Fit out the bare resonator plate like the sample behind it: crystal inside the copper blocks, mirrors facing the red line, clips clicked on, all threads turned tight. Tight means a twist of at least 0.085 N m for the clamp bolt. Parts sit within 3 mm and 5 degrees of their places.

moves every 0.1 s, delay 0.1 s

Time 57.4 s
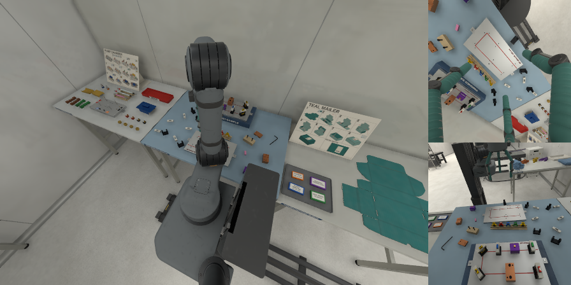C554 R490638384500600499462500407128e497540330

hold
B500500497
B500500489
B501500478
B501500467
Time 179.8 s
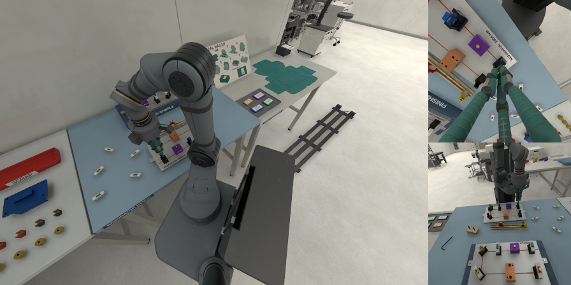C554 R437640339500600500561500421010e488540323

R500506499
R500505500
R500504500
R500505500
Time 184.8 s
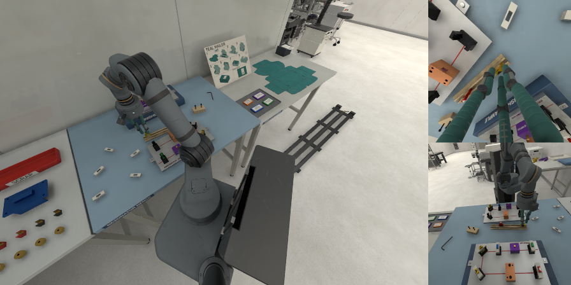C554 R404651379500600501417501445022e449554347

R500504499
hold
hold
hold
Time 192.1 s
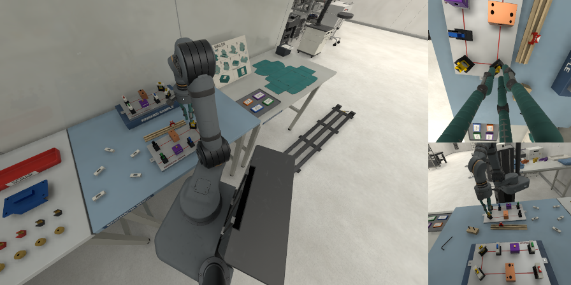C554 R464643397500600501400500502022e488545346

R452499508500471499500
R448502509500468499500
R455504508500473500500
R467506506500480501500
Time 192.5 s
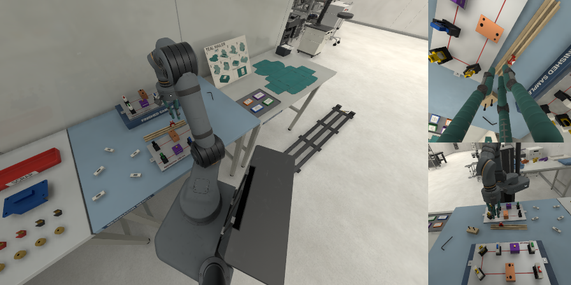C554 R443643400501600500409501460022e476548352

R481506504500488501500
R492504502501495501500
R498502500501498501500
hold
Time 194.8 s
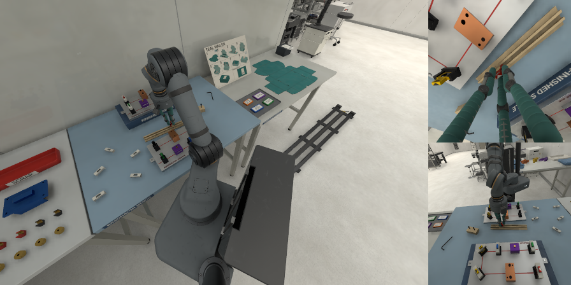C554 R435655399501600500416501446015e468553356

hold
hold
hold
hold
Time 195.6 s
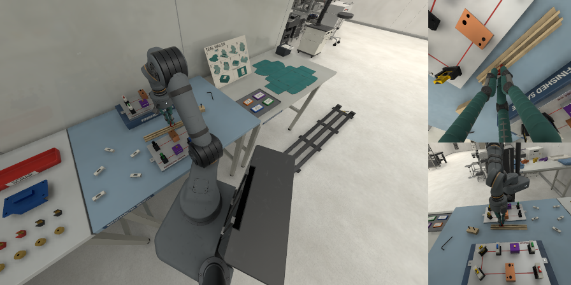C554 R435653399500600500416501446010e468553356

R495474487500486500500
R492476477500474500500
R490481469500463499500
R488486464500458499500
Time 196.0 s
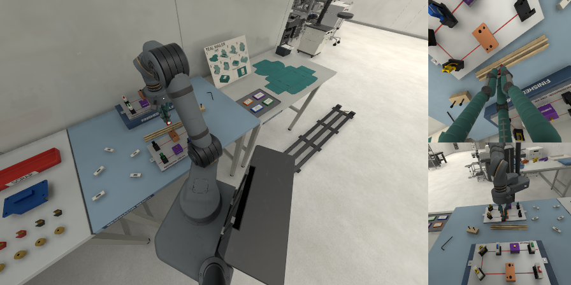C554 R433643392500600501436501423010e470549349

R487490462499456499500
R487494462499455499500
R487497462499455500500e504497485
R487499463499457500500
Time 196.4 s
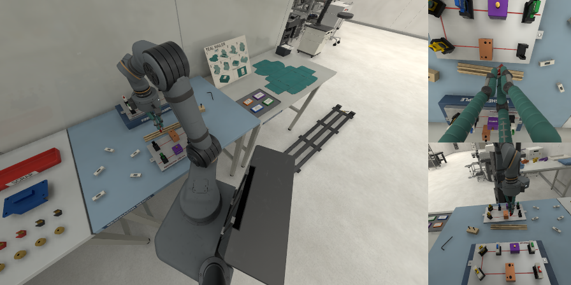C554 R427639375500600501499501400010e471544339

R489501465499459500500
R490503472499466500500
R492504479499475499500
R496504487499485499500
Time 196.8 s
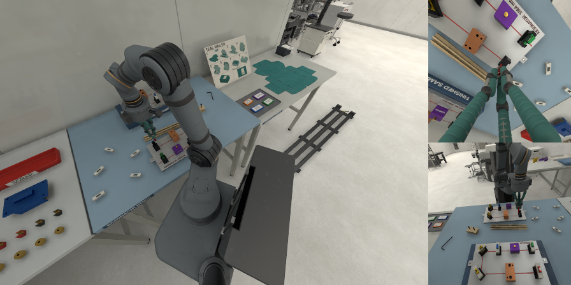C554 R423639361500600501553501415010e472543334

R498504494500493500500
R499503498
hold
R500500500
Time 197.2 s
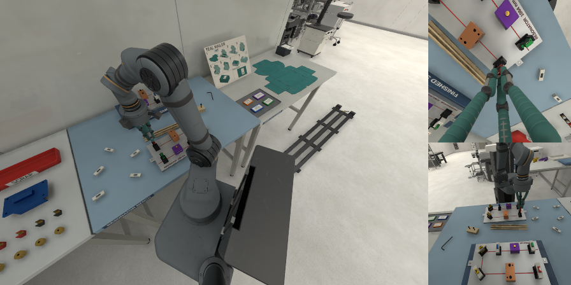C554 R421641358500600501562500421010e471543333

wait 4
R500501499
R501503498500499499500
R501505498500499498500
R500505499
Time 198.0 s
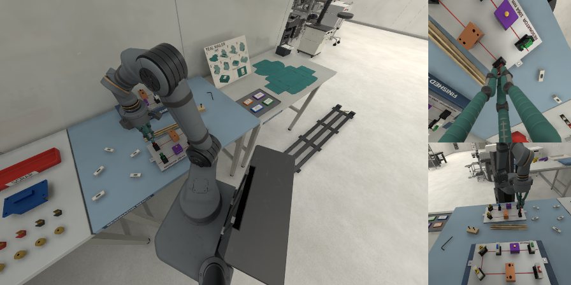C554 R422642358501600501562500422010e471543333

R499505500
R500505500
R500505500
R500504500
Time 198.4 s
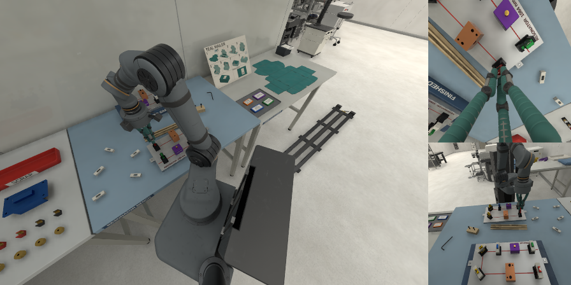C554 R422644358502600500562499422010e469544333

R500504500
R500505500
R500505500
R500505500
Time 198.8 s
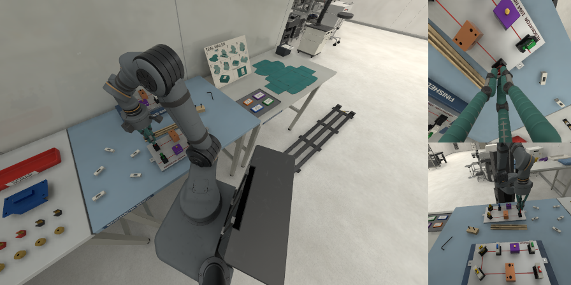C554 R422646358502600500562499422010e469544334

R500505500
R500505500
R500505500
R500505500
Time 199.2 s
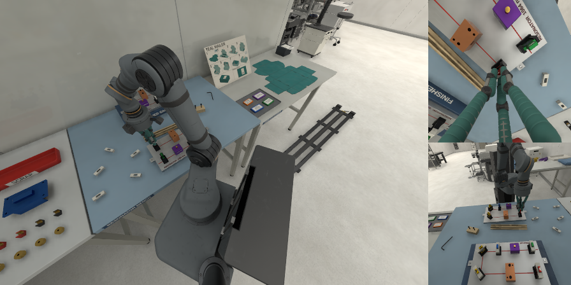C554 R422648358502600500562499422010e468544334

R500504500
hold
hold
R500500500500500500531
hold
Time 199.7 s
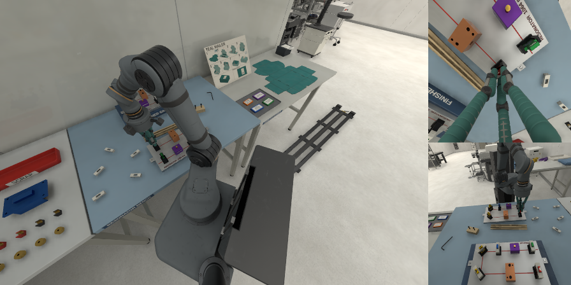C554 R422650357502600501562499422010e467545335

hold
hold
hold
hold
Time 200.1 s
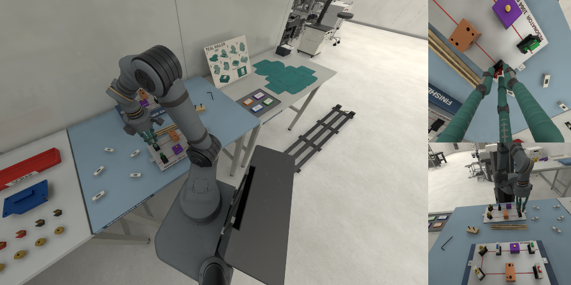C554 R422650357502600501562499422030e467545335

hold
hold
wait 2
R500498500
R500492500
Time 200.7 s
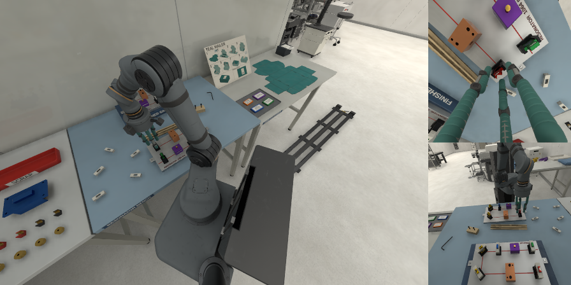C554 R422650357502600500562499422041e467545335

R499484499
R495478493
R487476484
R475481470500499500500
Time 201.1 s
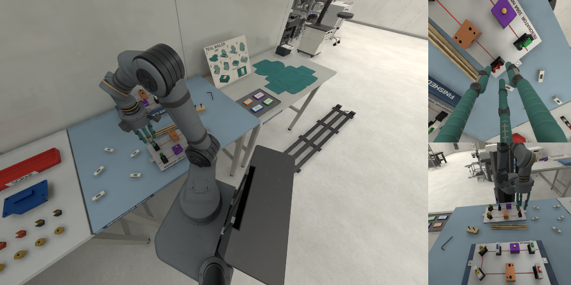C554 R420642355501600501562500422041e469543333

R465489458499498500500
R460497452499497500500
R458503451500497500500
R458506451500498500500
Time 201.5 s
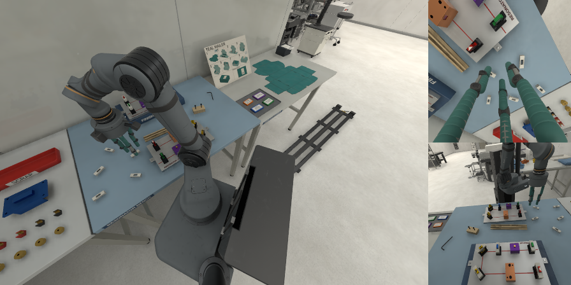C554 R405638337501600500565499424041e462543327

R459509451499498501500
R459513451499497501500e464512483
R460515452499497501500
R461518453499498502500
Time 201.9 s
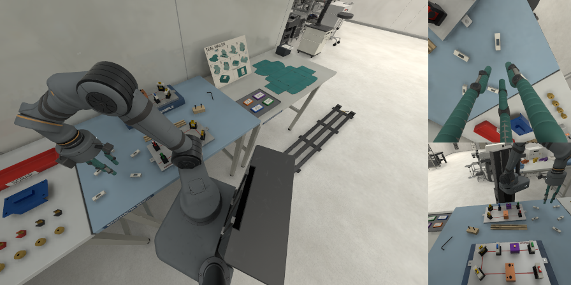C554 R387643315502600501567499426041e444547319

R463521457499498502500
R471522467
R480520478
R489514489499499502500
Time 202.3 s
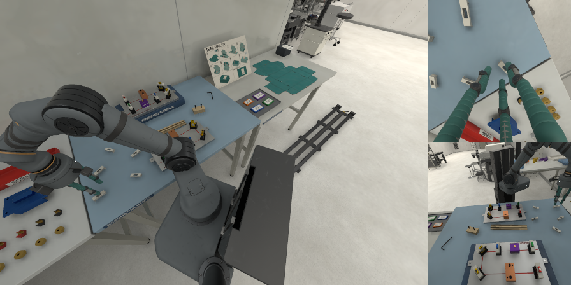C554 R373652297501600500569499428041e428554310

R496508497
hold
R500501501
hold
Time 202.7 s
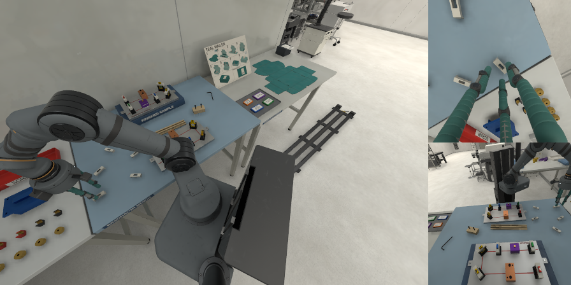C554 R371655295500600500570500428041e424556308

hold
hold
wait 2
R500505500
R501510499
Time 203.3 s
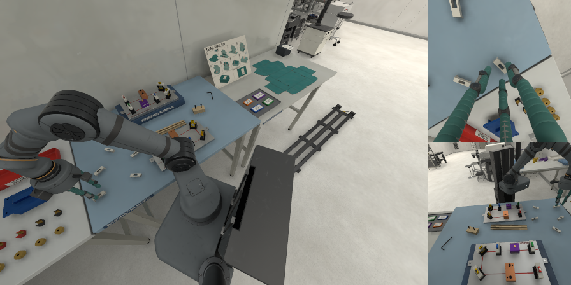C554 R371655296500600500570500428041e425556308

R501514499501501500500
R500516500
R499513500500500500500
R500508500
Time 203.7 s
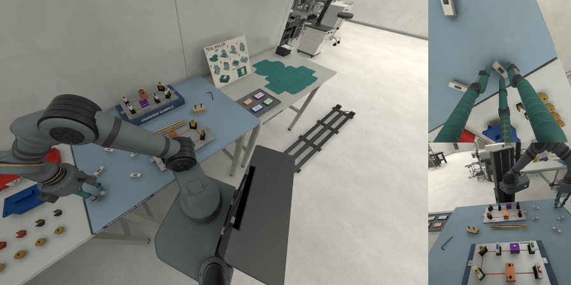C554 R371662295500600500569500428041e423558307

hold
hold
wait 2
R500500500500500500476
hold
